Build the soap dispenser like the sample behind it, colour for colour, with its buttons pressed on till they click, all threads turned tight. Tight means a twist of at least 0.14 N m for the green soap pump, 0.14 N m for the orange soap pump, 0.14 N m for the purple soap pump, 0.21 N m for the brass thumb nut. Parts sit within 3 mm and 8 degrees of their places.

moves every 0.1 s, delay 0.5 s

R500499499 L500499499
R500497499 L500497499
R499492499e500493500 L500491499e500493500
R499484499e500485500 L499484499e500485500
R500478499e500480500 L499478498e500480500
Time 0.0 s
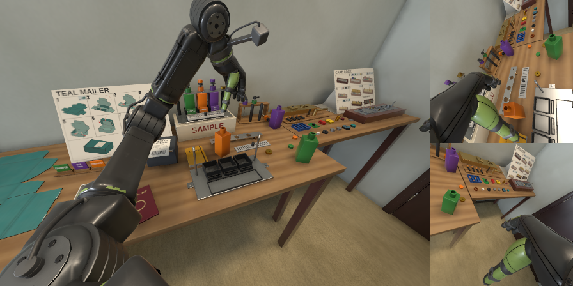C535 R617540309500600500556500583096t515488623i521606624m504606625r487607622l472604602e619537230 L515538362500600501444500417096t515512623i521394624m504394625r487393622l472396602e452547340 E534535

R500474499e499477501 L499474499e502477500
R499473499e499476502 L500473499e502475500
R499475499e499477501 L500475499e501477500
R500478499e500479500 L500478499e500479500
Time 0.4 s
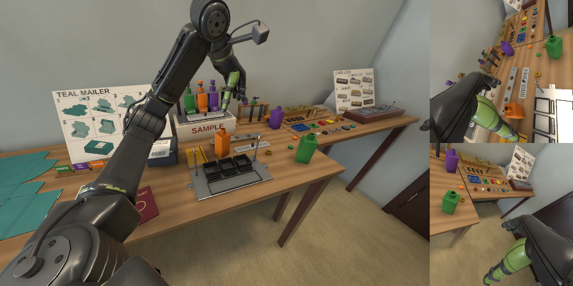C535 R616540309500600499556500583096t515488623i521606624m504606625r487607622l472604602e618537230 L515538362500600500444500417096t515512623i521394624m504394625r487393622l472396602e452548340 E534535

R500478498e500479500 L500478499e500479500
R500479498e500480500 L499479499e500480500
R499480499e500481500 L499480499e500482500
R499479499e500481501 L499480499e500481500
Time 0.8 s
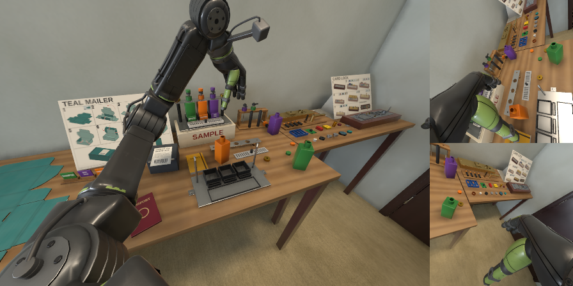C535 R616539309500600500556500583096t515488623i521606624m504606625r487607622l472604602e618536230 L515537362500600501444500417096t515512623i521394624m504394625r487393622l472396602e452546340 E534535

R500479499e500480501 L500479499e500480500
R500481499e501481500 L500480498e500481500
R500485499e502484499 L499485498e498485501
R499492498 L499492499e497491500
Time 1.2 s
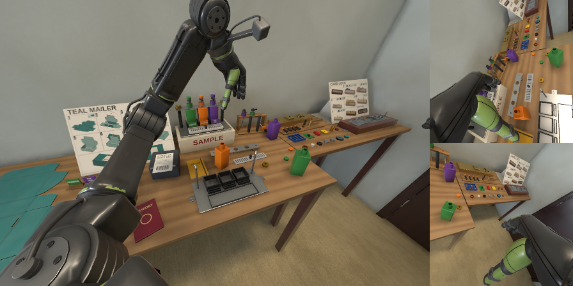C535 R617539309500600499556500583096t515488623i521606624m504606625r487607622l472604602e618536230 L515536362500600500444500417096t515512623i521394624m504394625r487393622l472396602e452547340 E534535

Le499498500
hold
R500497499
hold
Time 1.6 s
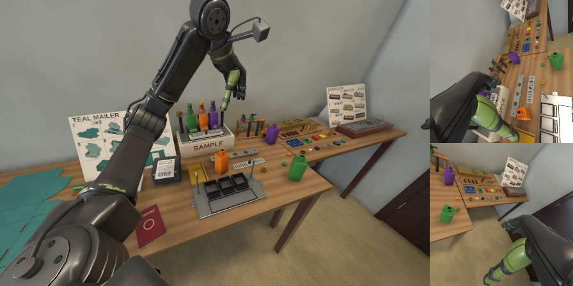C535 R617539309500600500556500583096t515488623i521606624m504606625r487607622l472604602e618537230 L515537362500600501444500417096t515512623i521394624m504394625r487393622l472396602e452548340 E534535

hold
hold
Li501500500r500513502l500503502
Li502500500m501500500r500546492l502524507
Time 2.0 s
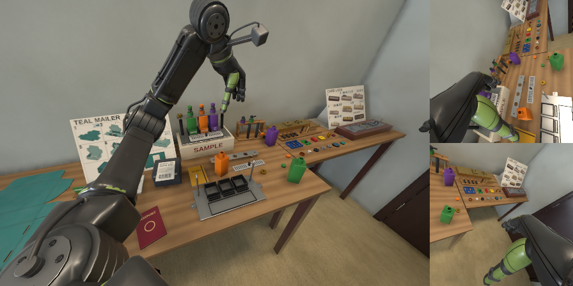C535 R616541309500600499556500583096t515488623i521606624m504606625r487607622l472604602e619537229 L515539362500600501444500417096t515512623i521394624m504394625r487393622l472396602e451548340 E534535

Li502500500m502500500r502560468l506556494
Lr503547450l507560465
Lr502519456l504536454
Lr501504477l501507468
Ll500499487
Lr500500498
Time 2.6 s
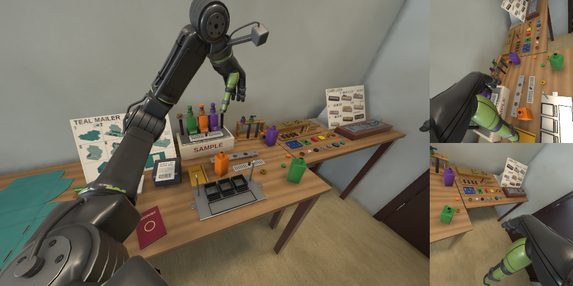C535 R617540309500600500556500583096t515488623i521606624m504606625r487607622l472604602e619537229 L515539362500600500444500417096t515512623i522395624m504394625r487414623l472404606e451548340 E534535

Lr500500499l501500498
Ri501500500r500487501l500497502 Ll501500498
Ri502500500m501500500r500460494l502476507
Ri502500500m502500500r502440468l506444494 Ll500500499
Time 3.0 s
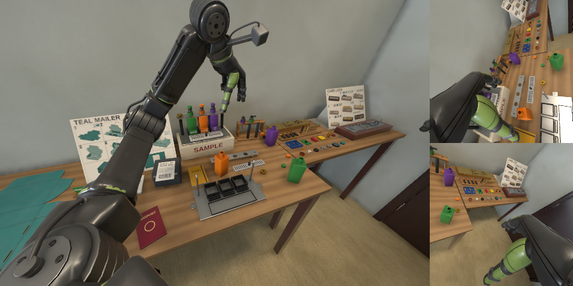C535 R617540309500600500556500583096t515488623i521606624m504606625r487607622l472604602e619537229 L515539362500600501444500417096t515512623i523394624m506394625r490460569l478462565e451547340 E534535

Rm502500500r503451451l507440465
Rr503478455l504465454
Rl501493468
Rl500501487
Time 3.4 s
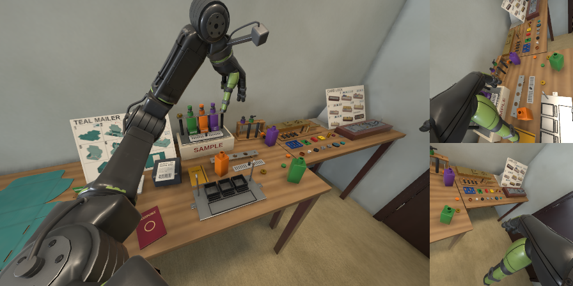C535 R616540309500600500556500583096t515488623i521606624m504606625r487603622l472604603e619537229 L515539362500600501444500417096t515512623i523394624m506394625r490460567l479461561e451547340 E534535

Rr500500497
R499499499l501500497
R498500500501500501500
R496503500501500503500
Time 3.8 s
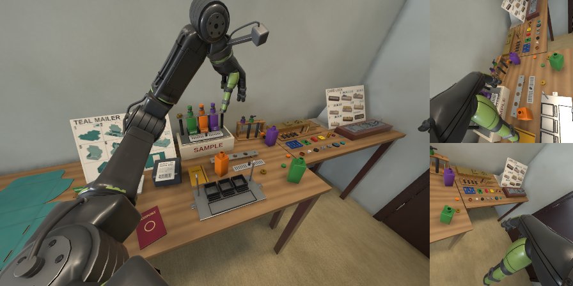C535 R616540309500600500556500583096t515488623i523606624m506606625r490540575l479537574e619537229 L515539362500600501444500417096t515512623i523394624m506394625r490460567l479461560e451547340 E534535

R494505501501500506500e501502499
R491507502501501508500e501502498
R488509503502501510500e502504498
R486511503502501512500e503507497
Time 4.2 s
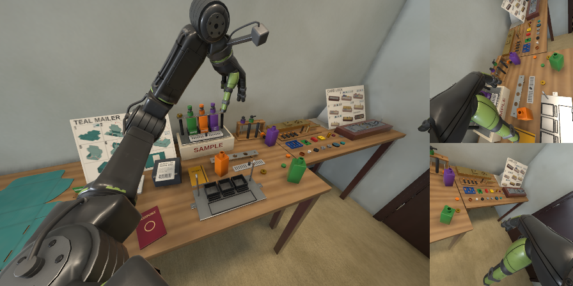C535 R617540309500600500556500583096t515488623i523606624m506606625r490540567l479539561e618537229 L515539362500600500444500417096t515512623i523394624m506394625r490460567l479461560e451547340 E534535

R484512503502501515500e503507497
R481513503502502517500e503508497
R478513503501504520500e503509497
R476512502501504523500e504510496
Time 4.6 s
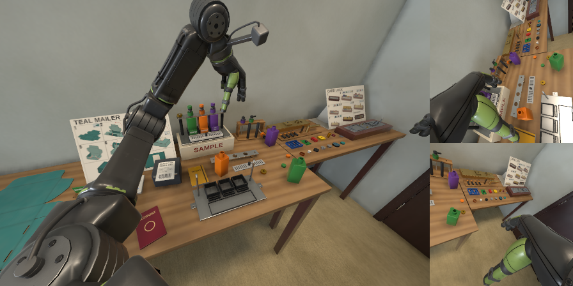C535 R614543310492600501557504582096t515488623i523606624m506606625r490540566l479539560e619538229 L515538362500600500444500417096t515512623i523394624m506394625r490460567l479461560e451547340 E534535

R474512501500505525500e504510495
R473511499498507528500e504510494
R472509499496508531500e504511494
R472505498495509533500e505514491
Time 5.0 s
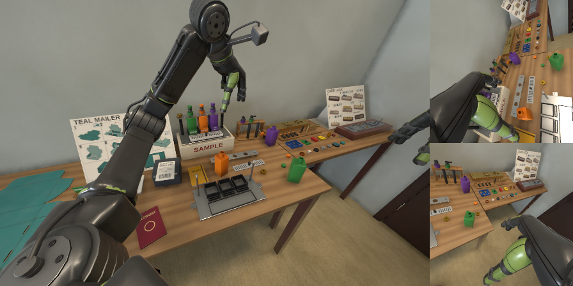C535 R607548312474596504557512581096t515488623i523606624m506606625r490540566l479539560e620541227 L515538362500600500444500417096t515512623i523394624m506394625r490460567l479461560e452547340 E534535

R473504497493510535500e505515491
R475501497490512537500e504514491
R477497497486513539500e503514491
R481494497483514542500e503513491
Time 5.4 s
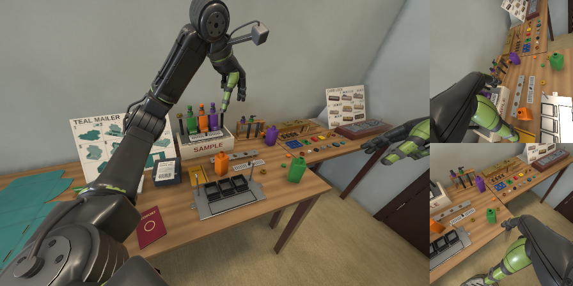C535 R593553313438578508554535576096t515488623i523606624m506606625r490540566l479539560e622545224 L515538362500600500444500417096t515512623i523394624m506394625r490460567l479461560e452547340 E534535

R486491498481514544500e504515487
R492490499478515545500e504514488
R498488502476514546500e503512488
R504488504474514546500e502513488
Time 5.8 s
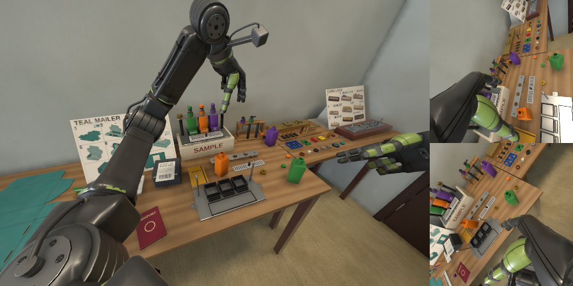C535 R582555313411544514541563566096t515488623i523606624m506606625r490540566l479539560e624552220 L515539362500600501444500417096t515512623i523394624m506394625r490460567l479461560e451548340 E534535

R511485506474513547500e502510487
R516484508474513548500e501509490
R522485511475512547500e501507490
R526484512476511546500e501502491
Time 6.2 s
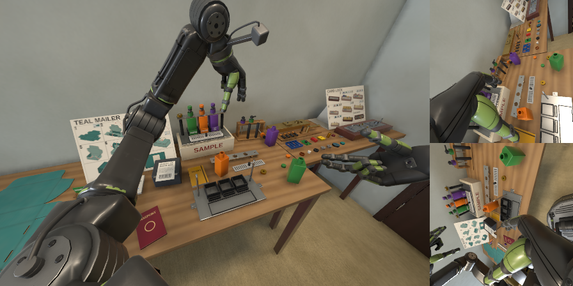C535 R574549314408481534494593535096t515488623i523606624m506606625r490540566l479539560e626557215 L515539362500600501444501417096t515512623i523394624m506394625r490460567l479461560e451548340 E534535

R530485513477511546500e501501492
R532485513479511545500e500501496
R533489513480511543500e500500497
R532493511480510541500e501496496
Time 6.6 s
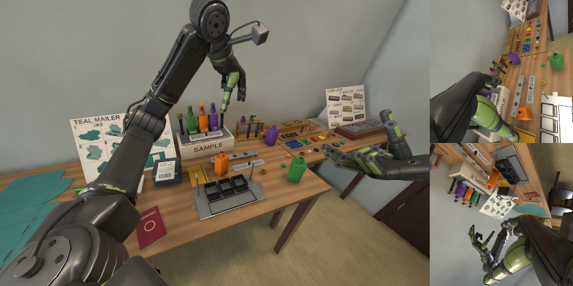C535 R580542318447446566434575508096t515488623i523606624m506606625r490540566l479539560e627561210 L515538362500600500444500417096t515512623i523394624m506394625r490460567l479461560e452547340 E534535

R529500510480509540500e501495496
R527503507480509539500
R524508504479508538500
R523518500477508537500
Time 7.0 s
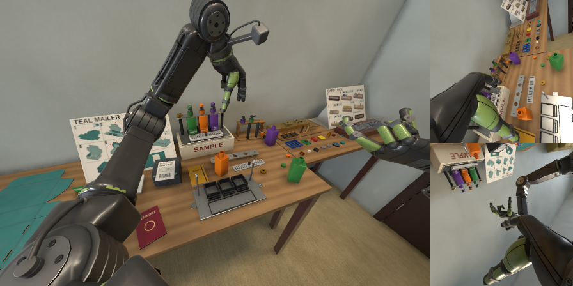C535 R595536325498455589401516506096t515488623i523606624m506606625r490540566l479539560e627562206 L515539362500600500444500417096t515512623i523394624m506394625r490460567l479461560e451548340 E534535

R522522495476509535500e500498494
R522527488475510532500e500505493
R521531480475509528500e500507490
R523530473476508522500e500506486
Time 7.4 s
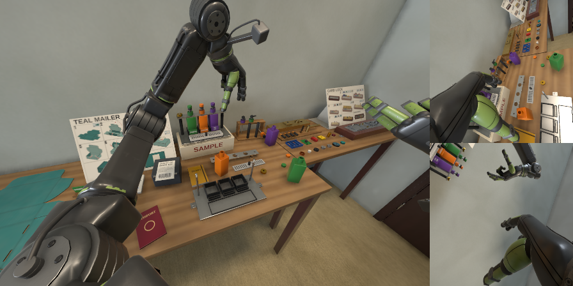C535 R610536330529493595412460524096t515488623i523606624m506606625r490540566l479539560e627559205 L515538362500600501444500417096t515512623i523394624m506394625r490460567l479461560e452547340 E534535

R523528467477506516500e499510485
R522526462479505511500e499510486
R521524459480503508500e498510482
R519521456481502506500e498509484
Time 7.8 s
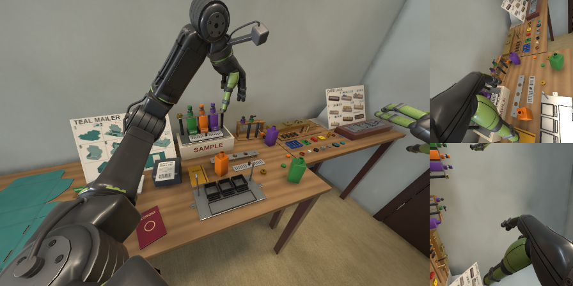C535 R620549328532544584447435554096t515488623i523606624m506606625r490540566l479539560e627560202 L515538362500600501444500417096t515512623i523394624m506394625r490460567l479461560e452547340 E534535

R515516455482500505500e498505485
R511516454483498505500e497507484
R508511455485497505500e497504485
R505509456485496504500e497503486
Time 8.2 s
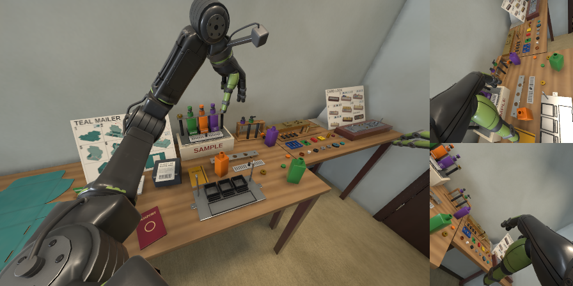C535 R629562316524574563469444577096t515488623i523606624m506606625r490540566l479539560e627564195 L515539362500600501444501417096t515512623i523394624m506394625r490460567l479461560e451548340 E534535

R502506457486494503500e497503488
R500503459488494503500e497502489
R499502462490494503500e497501489
R498500465491494503500e497500489
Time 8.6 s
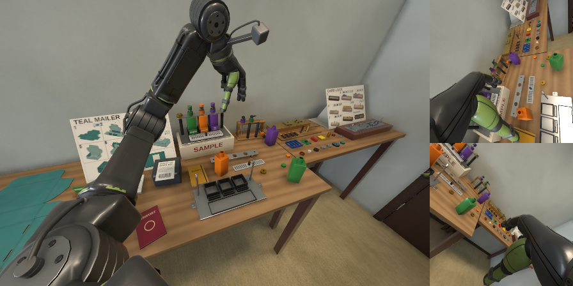C535 R636572293516591537474467591096t515488623i523606624m506606625r490540566l479539560e625567187 L515538362500600500444500417096t515512623i523394624m506394625r490460567l479461560e452547340 E534535

R497499468492494503500e498500493
R496498471492494502500e498500494
R496497474493495501500e498500494
R497497478495495501500e498500494
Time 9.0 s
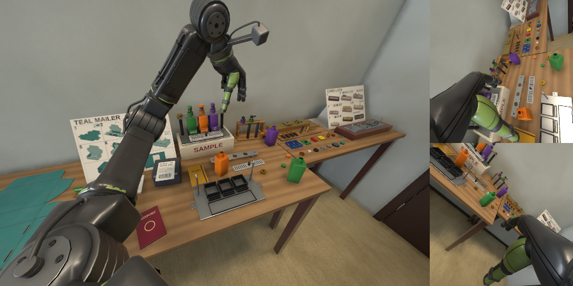C535 R638576273508598519469484594096t515488623i523606624m506606625r490540566l479539560e624568180 L515538362500600501444500417096t515512623i523394624m506394625r490460567l479461560e451547340 E534535

R497498482496496502500e499500497
R497497486497497501500e499499497
R497497489497497500500e500500500
R498497493
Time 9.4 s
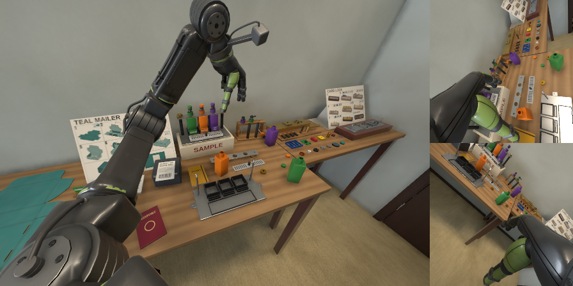C535 R636576259503600508460494592096t515488623i523606624m506606625r490540566l479539560e622567176 L515538362500600501444500417096t515512623i523394624m506394625r490460567l479461560e451547340 E534535

R498499497
hold
hold
hold
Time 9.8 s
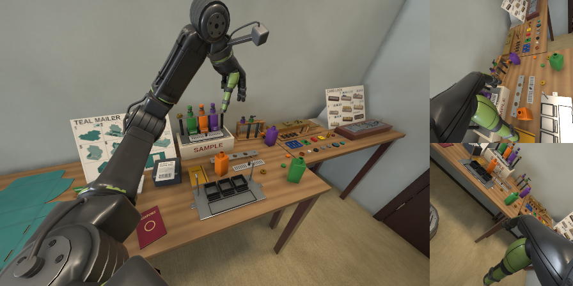C535 R636576251500600502455498590096t515488623i523606624m506606625r490540566l479539560e622567173 L515538362500600501444500417096t515512623i523394624m506394625r490460567l479461560e451547340 E534535

hold
hold
R498497499
R497497499
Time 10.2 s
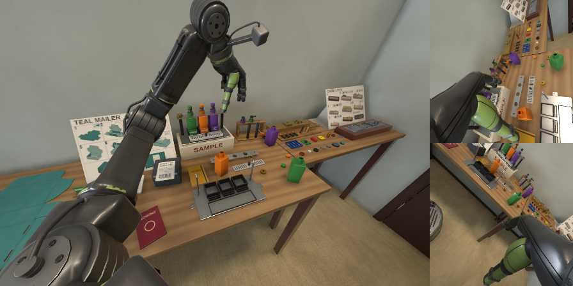C535 R635575248500600500454500589096t515488623i523606624m506606625r490540566l479539560e622567173 L515538362500600501444500417096t515512623i523394624m506394625r490460567l479461560e451548340 E534535

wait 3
R499502499
R499504498
hold
R499500499
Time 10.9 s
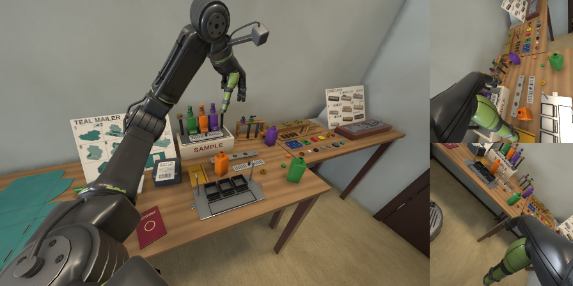C535 R635575248500600500454500589096t515488623i523606624m506606625r490540566l479539560e622567173 L515538362500600501444500417096t515512623i523394624m506394625r490460567l479461560e451547340 E534535

hold
hold
hold
B502499505
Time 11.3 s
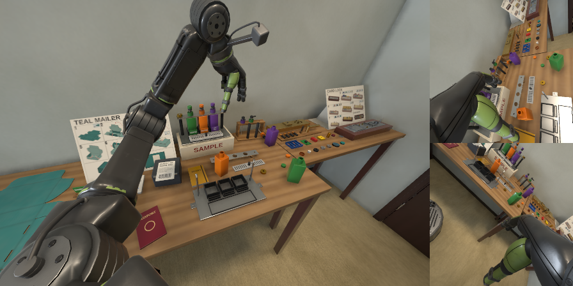C535 R635576248500600500454500589096t515488623i523606624m506606625r490540566l479539560e621566171 L515538362500600501444500417096t515512623i523394624m506394625r490460567l479461560e451547340 E534535

B504496514
R499499500 B507493525
B510491535
B514489544
B516487552
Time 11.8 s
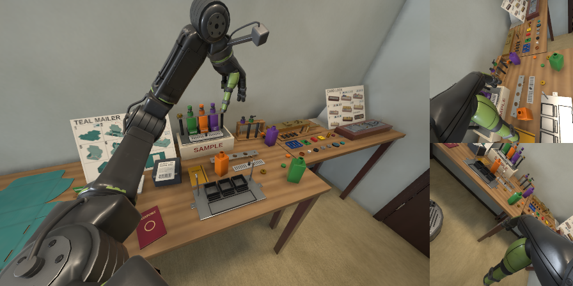C535 R635576248500600500454500589096t515488623i523606624m506606625r490540566l479539560e621566171 L515538362500600501444500417096t515512623i523394624m506394625r490460567l479461560e451547340 E534535

B518485559
B520483565
B522482570
B524482575
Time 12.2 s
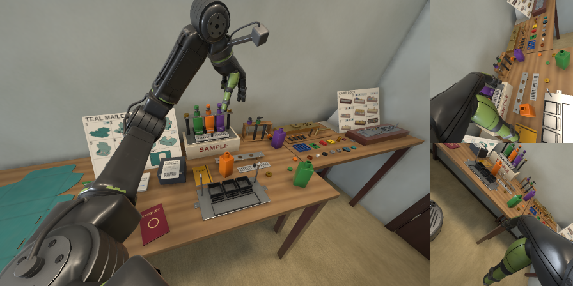C535 R635576248501600500454500589096t515488623i523606624m506606625r490540566l479539560e621566171 L515538362500600501444501417096t515512623i523394624m506394625r490460567l479461560e452548341 E534535

B525481578
B525481579
B524481579
B524481577
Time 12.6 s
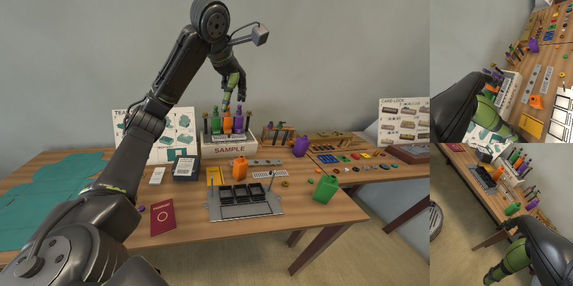C535 R635576248500600500454500589096t515488623i523606624m506606625r490540566l479539560e621566171 L515538362500600501444500417096t515512623i523394624m506394625r490460567l479461560e452548341 E534535

R498498499500500500500 B523481574
B522482570
B520484566
B518486559
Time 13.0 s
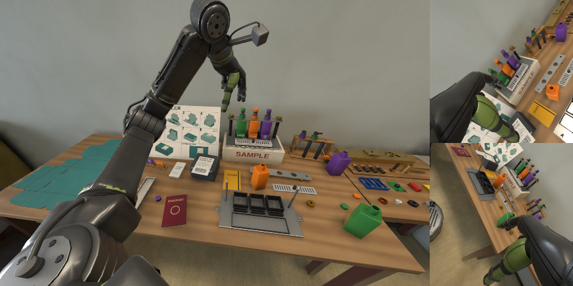C535 R635576248500600500454500589096t515488623i523606624m506606625r490540566l479539560e621566171 L515538362500600501444500417096t515512623i523394624m506394625r490460567l479461560e451548340 E534535

R497498500 B516487551
B513489543
B510491534
B507494524
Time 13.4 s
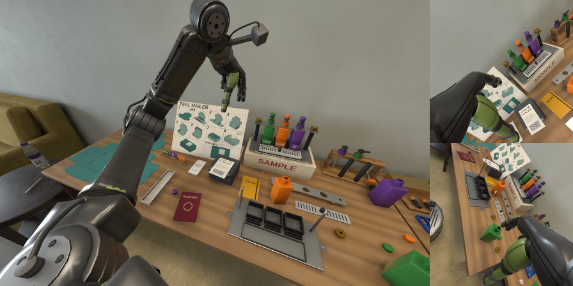C535 R635576248500600500454500589096t515488623i523606624m506606625r490540566l479539560e621566171 L515538362500600501444500417096t515512623i523394624m506394625r490460567l479461560e451548340 E534535

B504496515
hold
hold
hold
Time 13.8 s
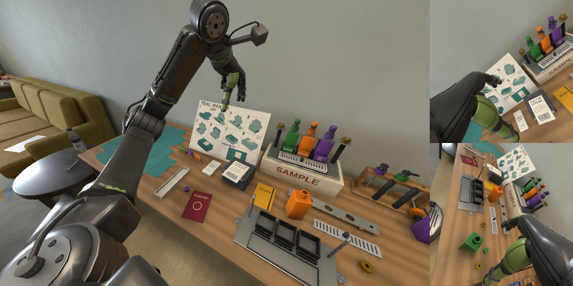C535 R634576248500600500454500589096t515488623i523606624m506606625r490540566l479539560e621566171 L514538362500600500444500417096t515512623i523394624m506394625r490460567l479461560e451548340 E534535

hold
hold
L496498503t500492501i500511501m500508500
L491498507t500488501i500515501m500512500e490498499
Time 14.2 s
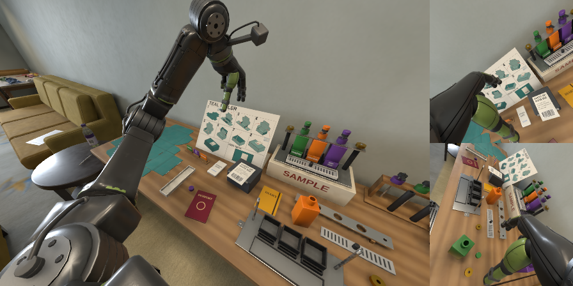C535 R634576248500600500454500589096t515488623i523606624m506606625r490540566l479539560e621566171 L514538362500600501444500417096t515512623i523394624m506394625r490460567l479461560e451548340 E534535

L483508516501501499500t500486501i501513500m500512500e474500497
L475522525501502499500t500488500i501511500m500512500e465511496
L469534531501503499500t500487500i500512500m500512500e461522494
L468540533501503499500t500487500i500512500m500512500
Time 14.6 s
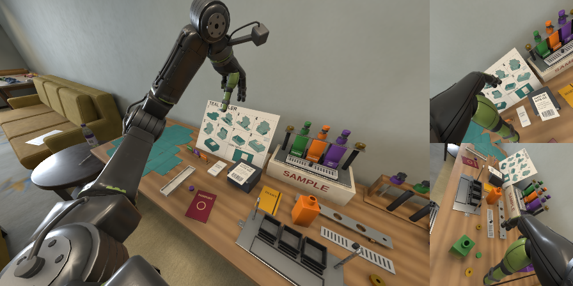C535 R635576248500600500454500589096t515488623i523606624m506606625r490540566l479539560e621566171 L515538362500600501444500417096t515512623i523394624m506394625r490460567l479461560e452547340 E534535

L468543534501502499500t500488500i500512500m500512500
L469543533502502498500t500490500i500512500m500512500
L469543532502502498500t500491500i500505500m500512500
L469543532501502499500t500491500i500505500m500505500
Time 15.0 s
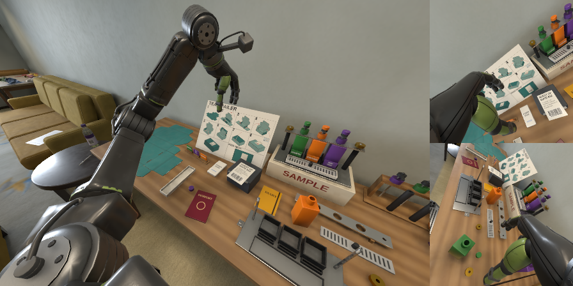C535 R635576248500600500454500589096t515488623i523606624m506606625r490540566l479539560e621566171 L508543369500600501443501418072t515497624i524412625m506408625r490460567l479461560e442549340 E534535

L469543533501502499500t500497500i500503500m500505500
L469544533502503499500i500501500m500501500
L470544532502503499500t500494499i499504499m500505499r500499499l500499499
L470544531502502499500t500499500i500501500m500501500l500499500
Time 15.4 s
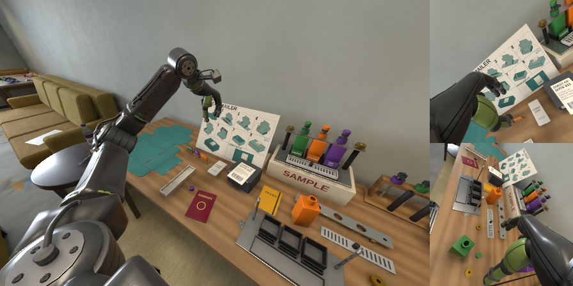C535 R635576248500600500454500589096t515488623i523606624m506606625r490540566l479539560e621566171 L495561384502600503440504420041t515482624i524428626m506424625r490460567l479461560e426560335 E534535

L470545531502502499500t500493498i500504499m500504499l500500499
L471545530502502499500t500501500i500499500m500499500l500500501
L474545528
L476543525501502500500e513510505
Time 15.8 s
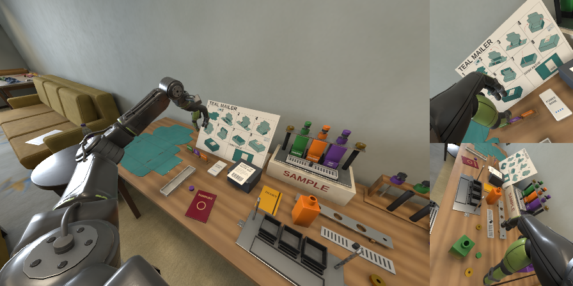C535 R635576248500600500454500589096t515488623i523606624m506606625r490540566l479539560e621566171 L482581399504600505437506423028t515475625i524432625m506432625r490460567l479461560e417567330 E534535

L484534516501502500500
L491522508
L496511502501500500500
hold
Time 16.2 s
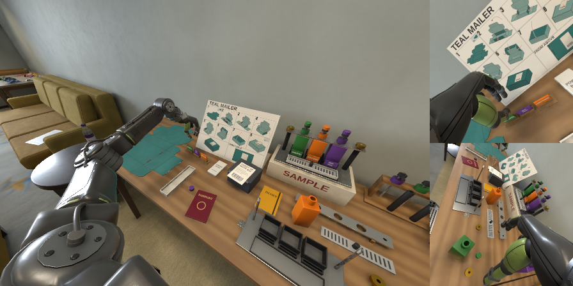C535 R635576248500600500454500589096t515488623i523606624m506606625r490540566l479539560e621566171 L470601413506600506434508425020t515470623i524435625m506435625r490460566l478461559e417572329 E534535

hold
hold
hold
hold
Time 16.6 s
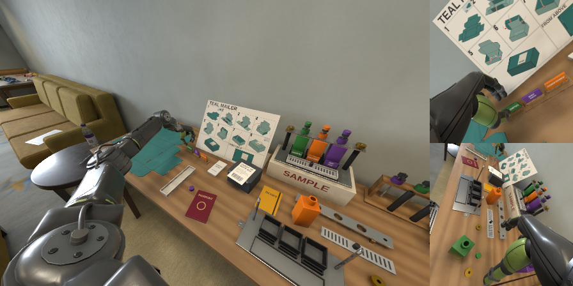C535 R635576248500600500454500589096t515488623i523606624m506606625r490540566l479539560e621566171 L462617421506600507432509427025t515473624i523434625m506433625r490459566l478461560e421576330 E534535

L500498499
L500497499
hold
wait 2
L500505499t500496500i500503500m500504500
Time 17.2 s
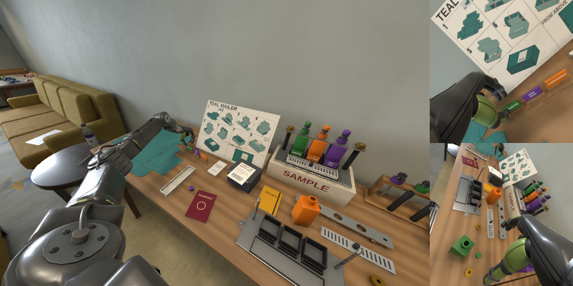C535 R635576248500600500454500589096t515488623i523606624m506606625r490540566l479539560e621566171 L462618422506600507433510427025t515473624i523434625m506433625r490459566l478461560e421577330 E534535

L500511498500499500500
L500514499t500496500i500504500m500504500
L500512500t500497500i500504500m500504500
L501507499t500497500i500504500m500504500
Lt500497500i500504500m500504500
